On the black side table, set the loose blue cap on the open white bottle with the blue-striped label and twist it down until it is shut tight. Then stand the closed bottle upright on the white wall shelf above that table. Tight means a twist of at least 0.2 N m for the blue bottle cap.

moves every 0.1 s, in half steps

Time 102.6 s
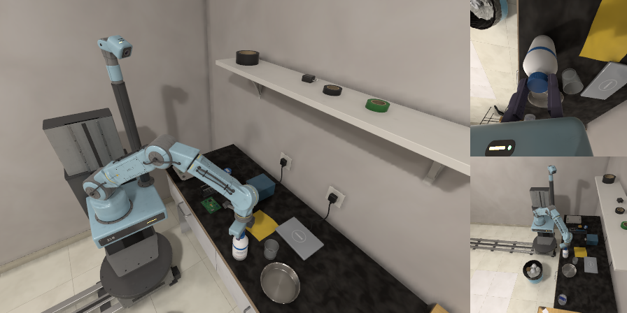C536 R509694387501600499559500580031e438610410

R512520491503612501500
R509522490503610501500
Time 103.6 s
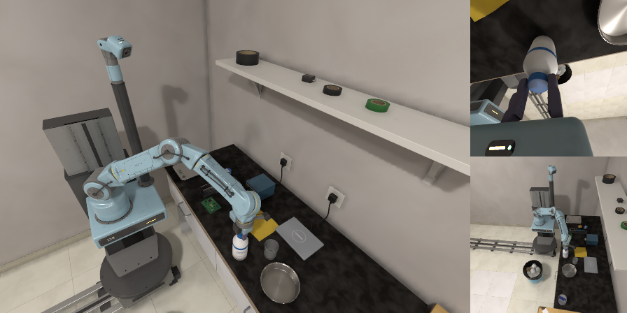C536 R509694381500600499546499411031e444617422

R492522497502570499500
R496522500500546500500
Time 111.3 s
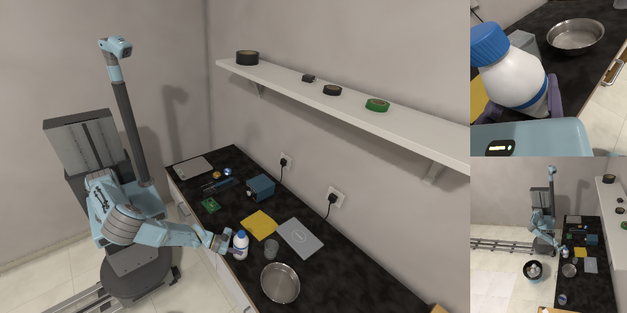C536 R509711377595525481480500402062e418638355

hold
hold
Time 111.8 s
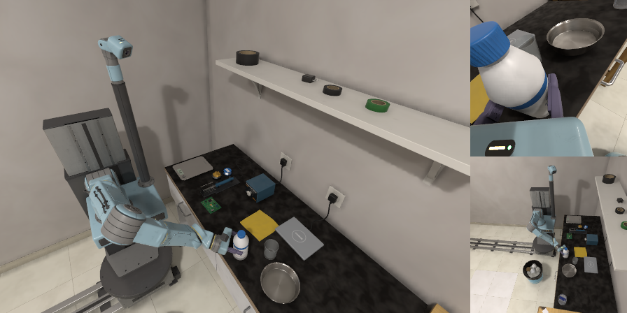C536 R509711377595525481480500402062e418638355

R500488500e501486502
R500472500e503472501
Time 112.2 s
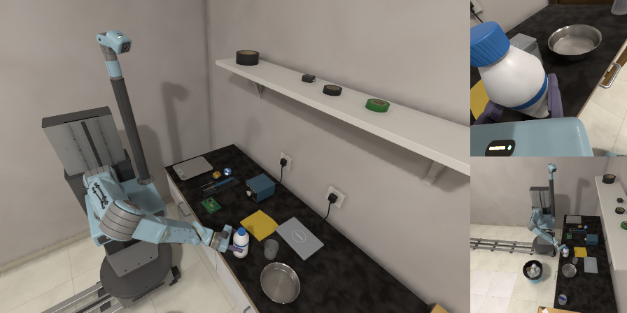C536 R509706377595525481480499402062e418632355

R500442500e496446501
R500446500502500499500e496448501
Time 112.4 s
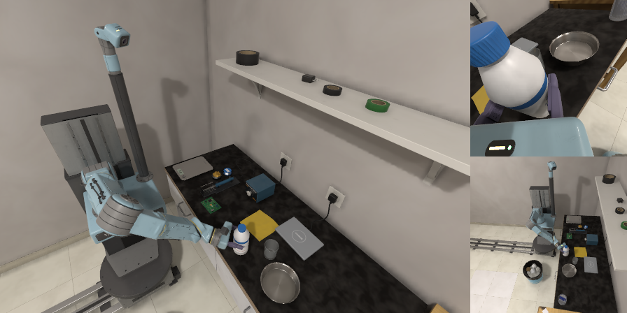C536 R509700377595525481480499402062e417626355

R500454500e498456501
R500464500e500464500
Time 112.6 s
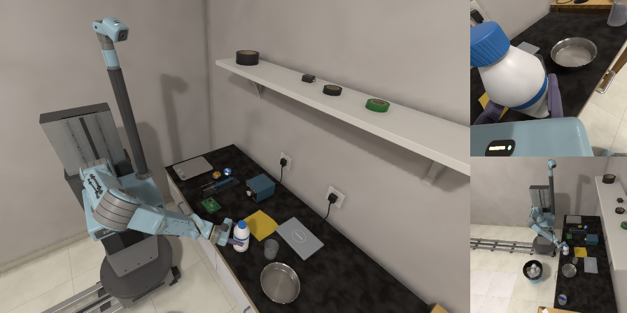C536 R509695377595525481480500402062e417621355

R500466500e502468499
R500462500e502462499
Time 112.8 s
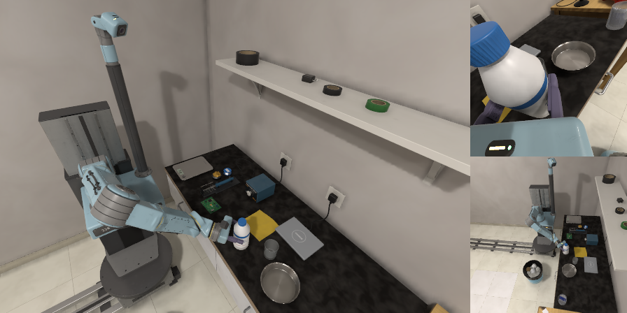C536 R509691377595524481480500402062e417617355

R500458500e500458500
R500458500e500458500
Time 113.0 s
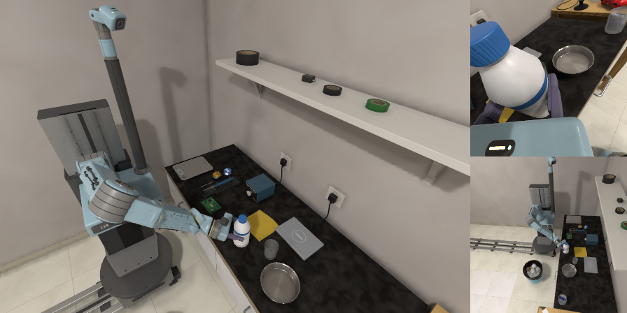C536 R509687377595524481480500402062e417612355

R500458500e500460500
R500458500e500460500
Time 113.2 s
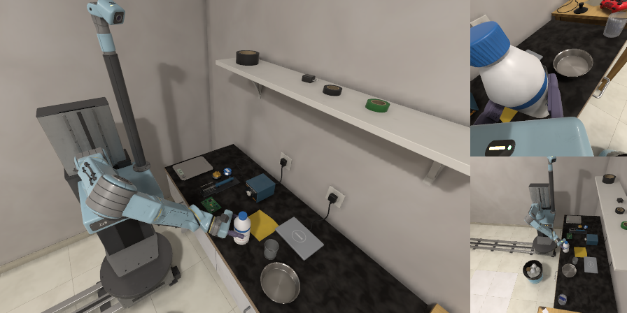C536 R509681377595524481480500402062e417608355

R498468501e502468499
R500480500e504478499
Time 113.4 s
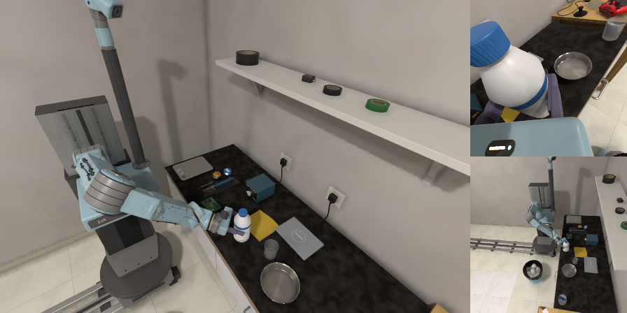C536 R509678377595524481480500402062e417604355

R500492500
hold
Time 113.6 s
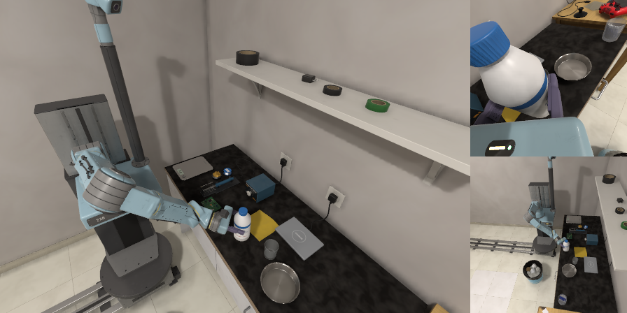C536 R509677377595524481480500402062e418603355

hold
hold
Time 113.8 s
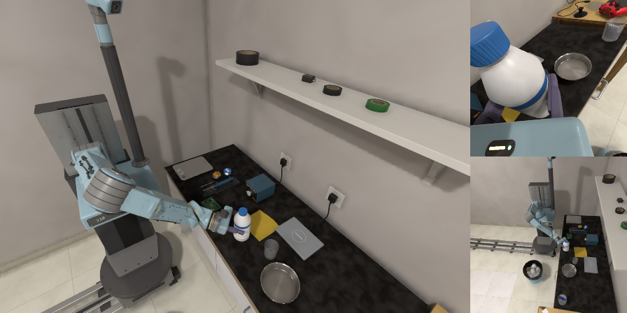C536 R509677377595524481480500402062e418603355

hold
R507476506e491496495
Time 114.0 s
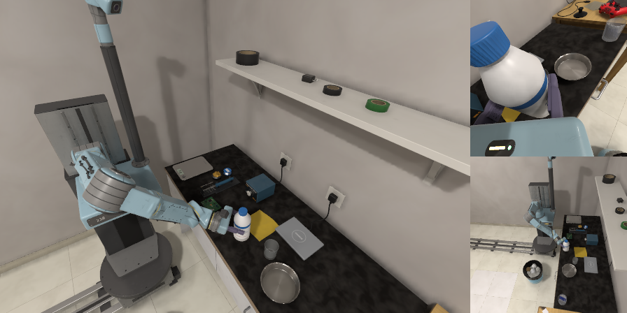C536 R509677377595524481480500402062e418603355

R516448513e480492487
R521422522500496500500e480470497
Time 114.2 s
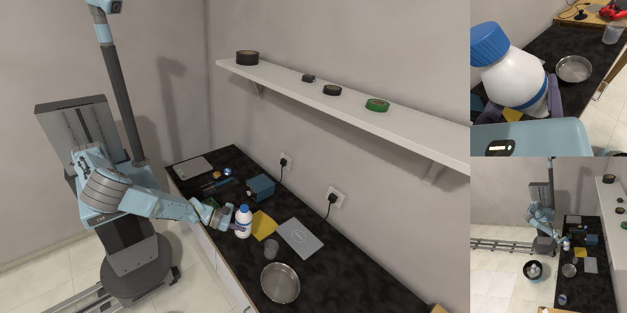C536 R511671378595524481480500402062e416602354

R527406526500494500500
R530396531500492500500
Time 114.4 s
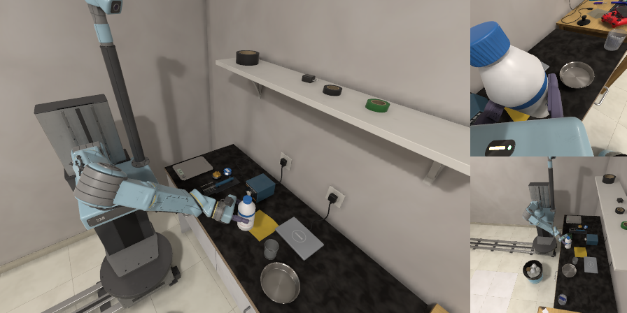C536 R514661381595525483482500402062e414595356

R530394531502490499500
R529392529501488497500
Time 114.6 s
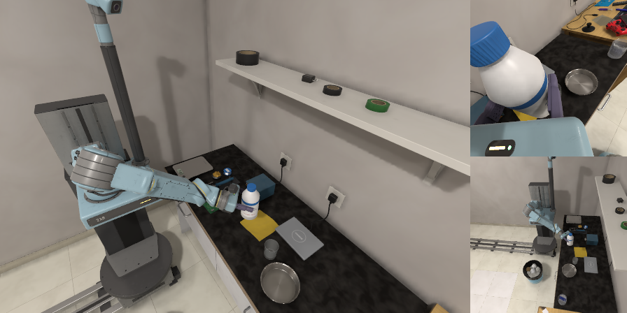C536 R516653384596525485485500401062e413587360

R526394528500490500500e483424545
R527392530500490500500e484422552
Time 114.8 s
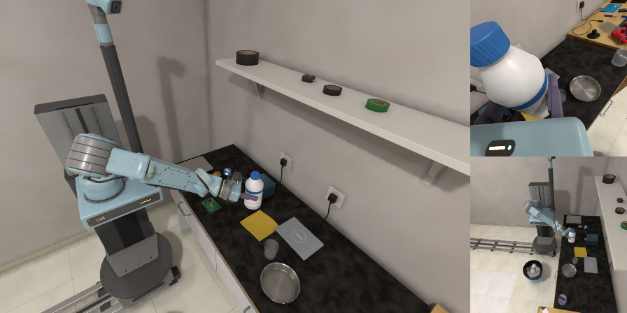C536 R519641387596524490489500401062e411579364

R525392531500490500500
R523394530500490500500
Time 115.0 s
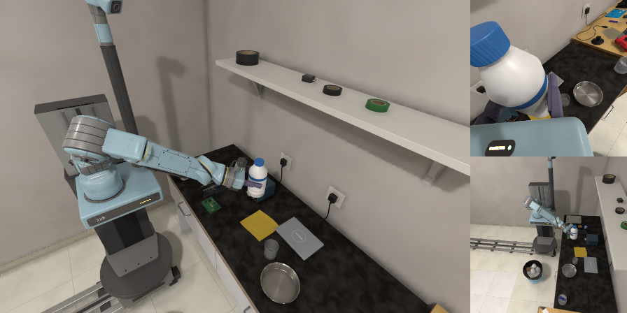C536 R523627391597525494494500400062e409571370

R523394530501488497500
R521390532501488497500
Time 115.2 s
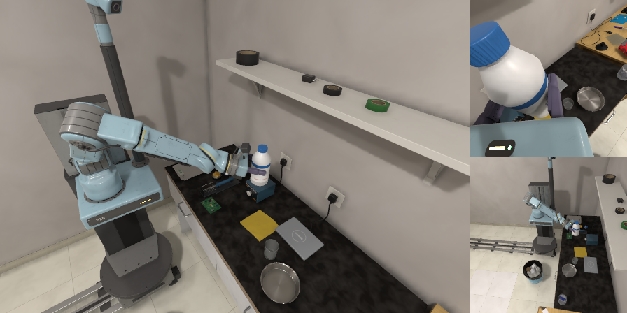C536 R525615394597524498498500400062e407565374

R520392529500490500500
R519394531500490500500
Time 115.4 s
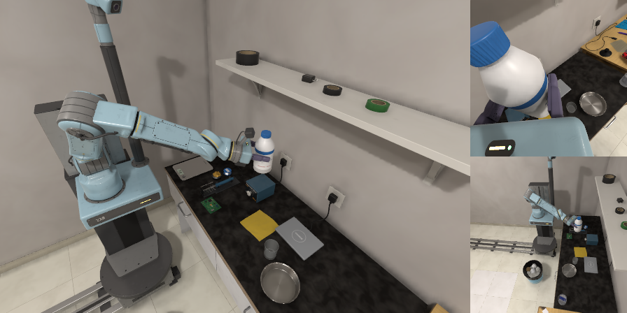C536 R527606397597524501501500400062e405560379

R519392531500490500500
R516392530500490500500
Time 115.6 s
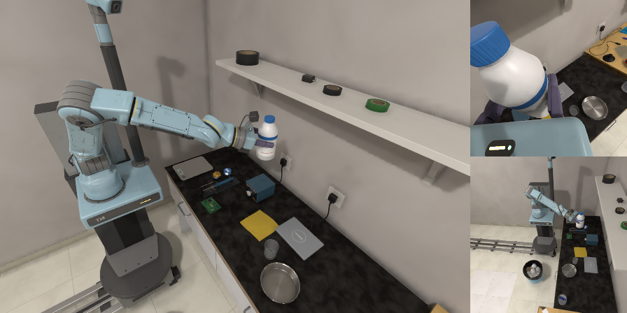C536 R529595400597524505505500400062e404555385

R514392531500490500500
R514392531500490500500
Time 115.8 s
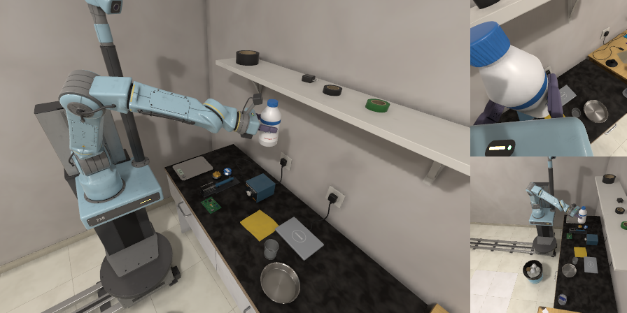C536 R531580404596525509510500400062e403552391

R513392533499490498500
R514396542501490497500
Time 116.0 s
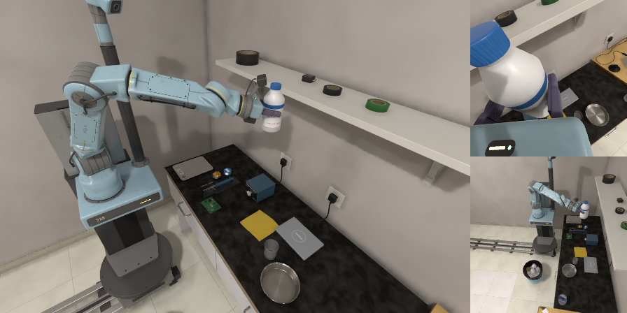C536 R533568408596524513513500401062e403549398

R517402549500490500500e519492553
R519408564500490500500e526498554
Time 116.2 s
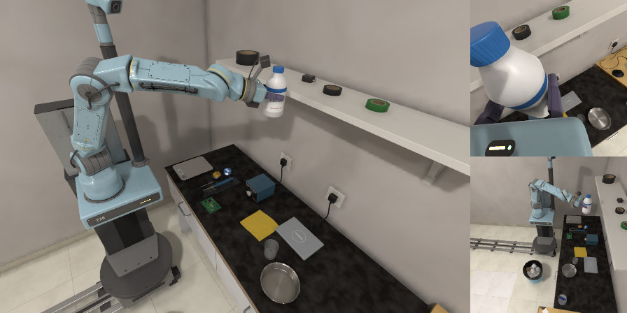C536 R535557413596524517517500402062e405548404

R519418574500490500500
R519434587500490500500
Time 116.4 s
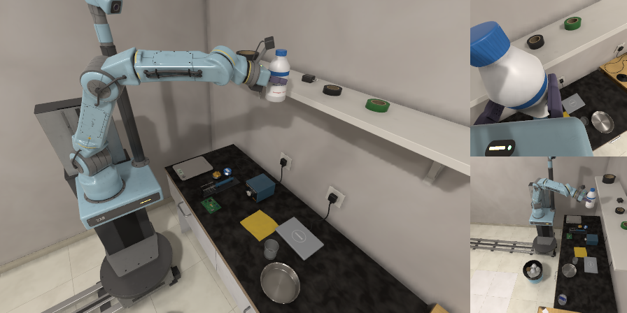C536 R537548422595525521521500402062e408548410

R520452595500490500500
R520466606501490497500
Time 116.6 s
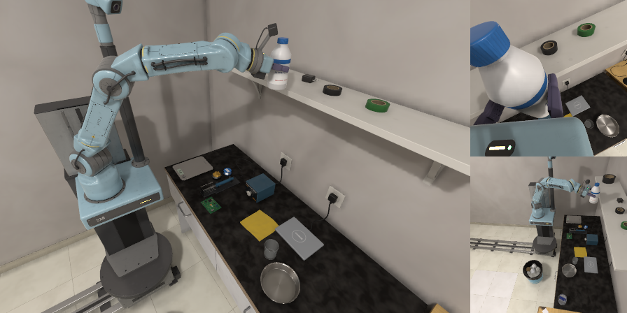C536 R539542432594525524525500403062e412549417

R519482609501490497500
R520496610500490500500
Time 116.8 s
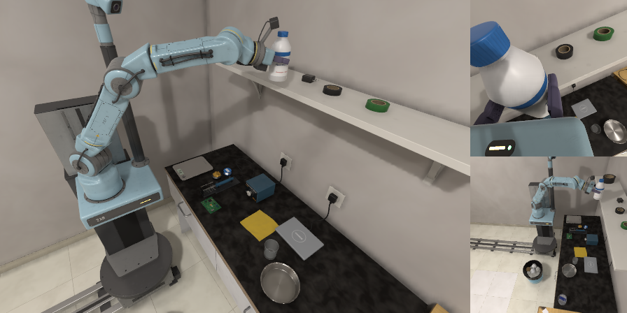C536 R541540444593524528529500404062e416551423

R520504610500490500500
R517508609500492500500
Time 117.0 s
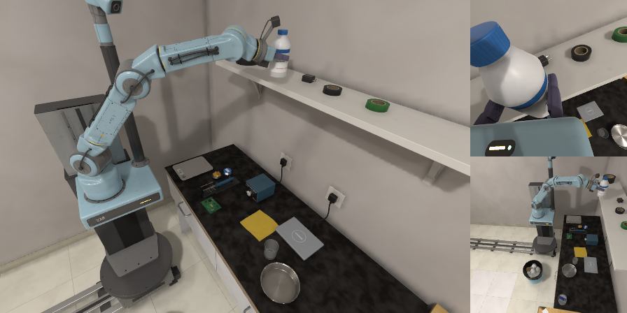C536 R543541456592524531532500405062e420554429

R515508604
R514506591500498500500
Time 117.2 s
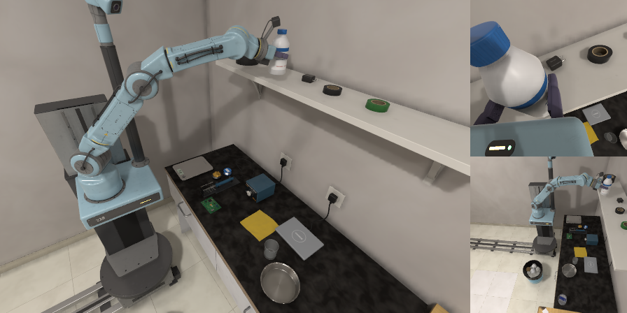C536 R545541465591524533534500406062e424557436

R510504569
R507502538
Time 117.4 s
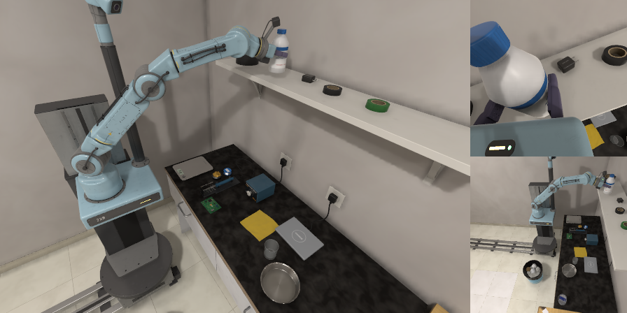C536 R547542476591525533534500406062e427561442

R503500518
hold
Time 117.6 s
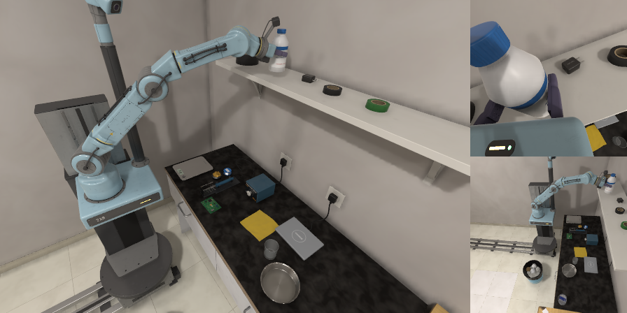C536 R547542478591525533534500406062e428562443

R500500500
hold
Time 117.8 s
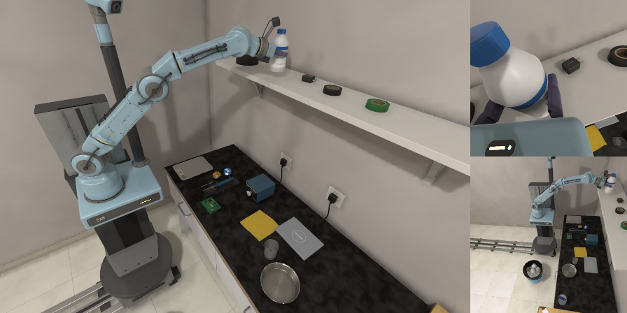C536 R547542478591524533534500406062e428562444

hold
R500512500
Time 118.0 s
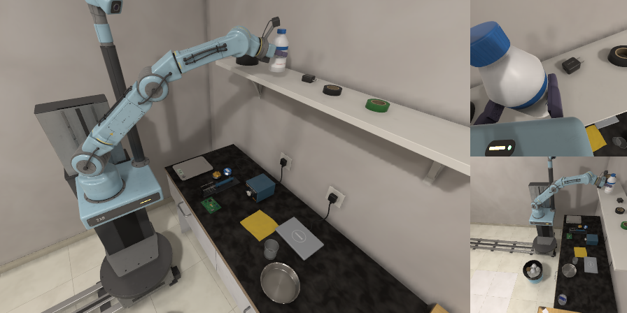C536 R547542478591524533534500406062e428562444

R500526500
R498530501
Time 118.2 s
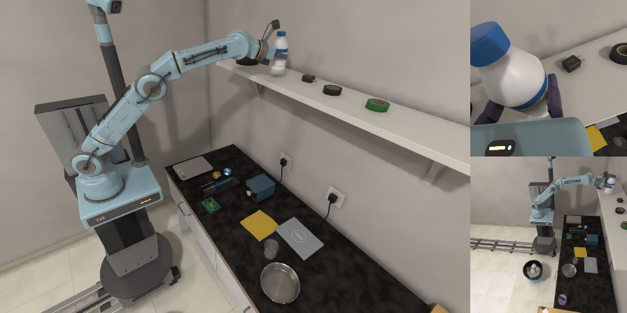C536 R547545478591524533534500406062e426561443

R497524499
R499516498
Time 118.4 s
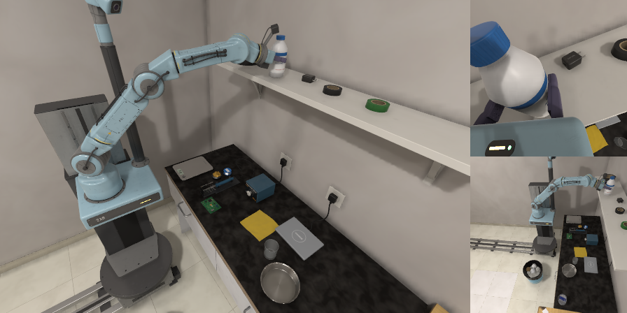C536 R547548478591524533534500406062e425559442

R500510500
R501506502
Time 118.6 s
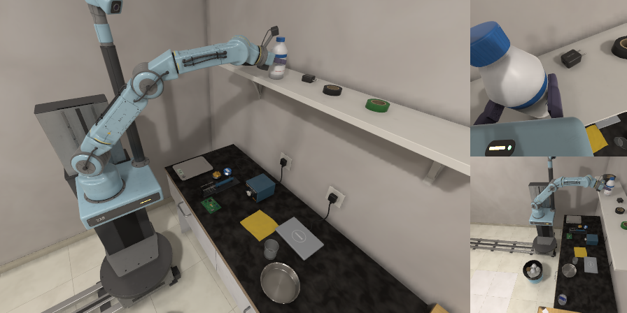C536 R547549478591524533534500406062e424559441

hold
hold
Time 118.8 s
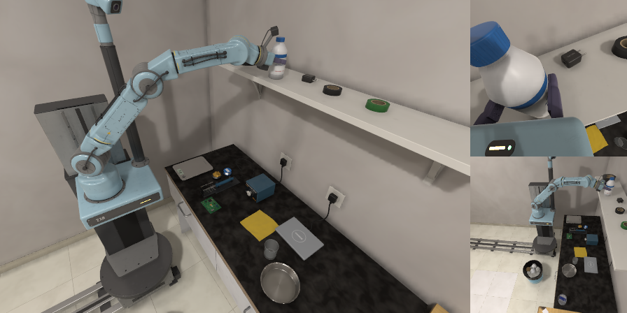C536 R547549478591524533534500406062e425559441

R501502502
R501500502500500500510
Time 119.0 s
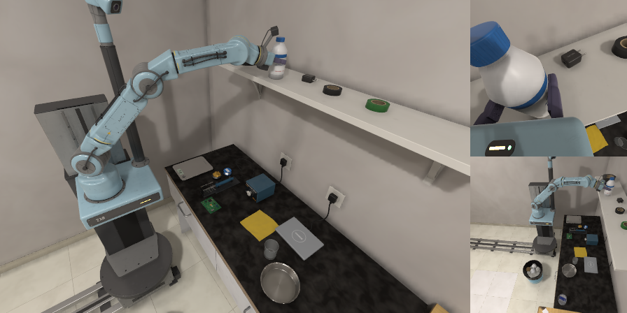C536 R547549478591524533534500406062e425559441

hold
hold
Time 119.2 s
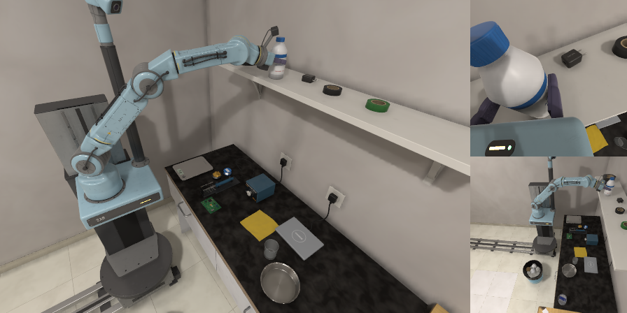C536 R547549478591524533534500406072e425559442

hold
R499500498
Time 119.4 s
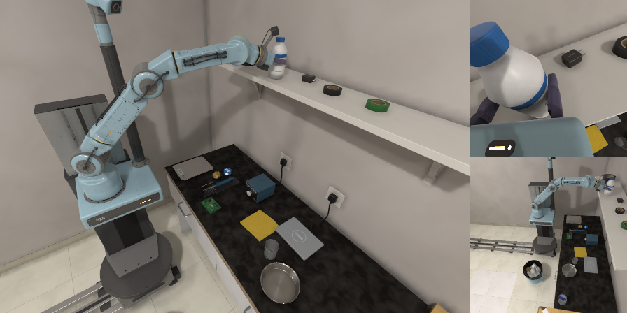C536 R547549478591524533534500406072e425559442

R490500491
R478498483e468472491
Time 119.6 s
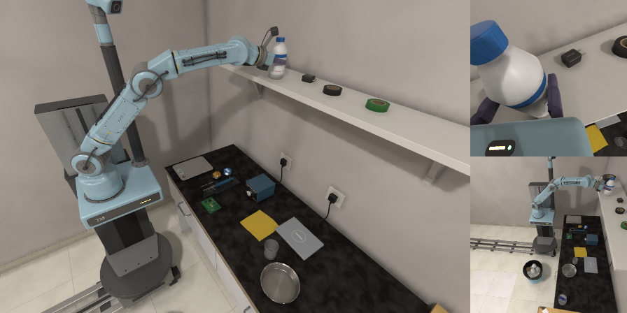C536 R546549478591524533534500406072e423557441

R457496478e448456484
R441496476e431446471
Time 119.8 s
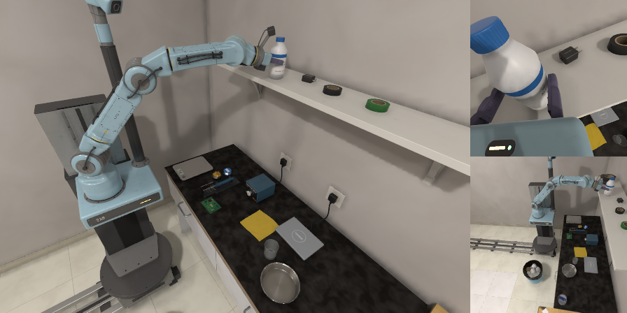C536 R542549475591524533534500406072e418553439

R431496471e425446467
R431496473
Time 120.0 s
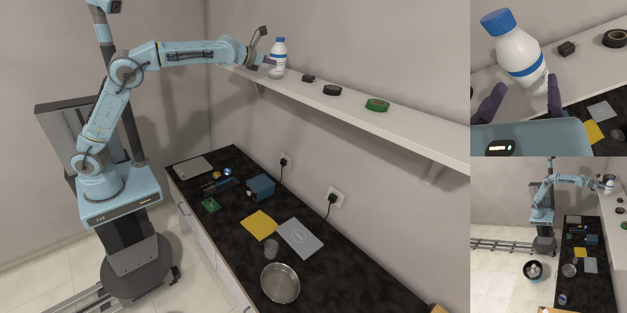C536 R534549472591524533534500406072e410547436

R443498482
R460498486
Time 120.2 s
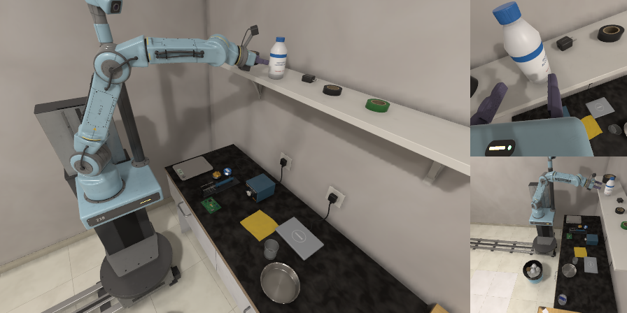C536 R527548470591524533534500406072e403543433

R482500492
R495500498
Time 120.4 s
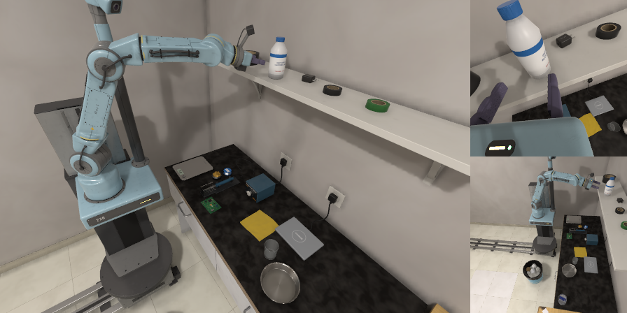C536 R525548469591524533534500406072e400541432

hold
hold
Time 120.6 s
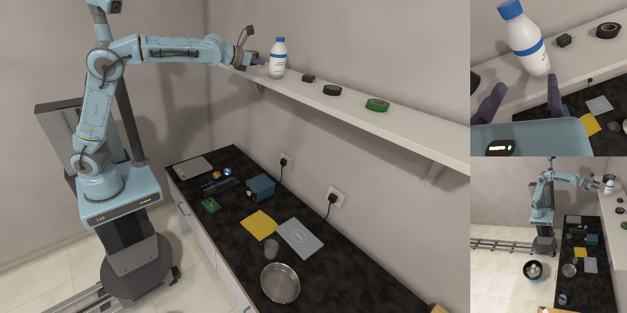C536 R525548469591524533534500406072e400541432

hold
hold
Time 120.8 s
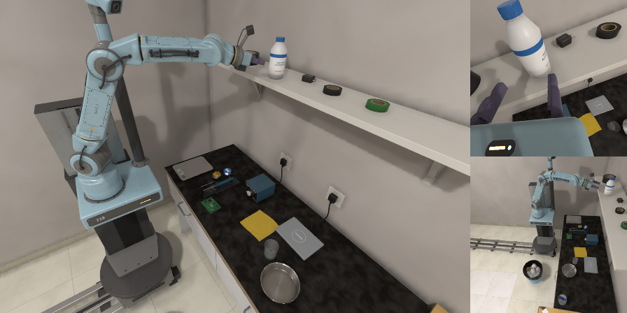C536 R525548469591524533534500406072e400541432

hold
hold
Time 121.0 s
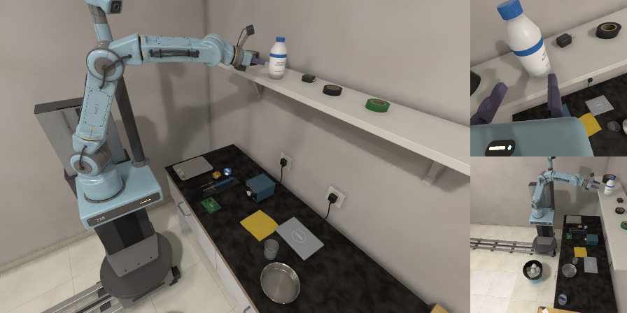C536 R525548469591524533534500406072e400541432

hold
